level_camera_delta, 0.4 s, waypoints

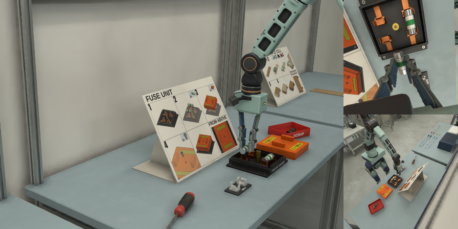R 265 515 1391, -1 100 0, 80 1 -59, 19. Base. Camera 610, 1 29 96, 100 -2 0

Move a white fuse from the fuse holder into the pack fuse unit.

R522512573501500500481 B500500500
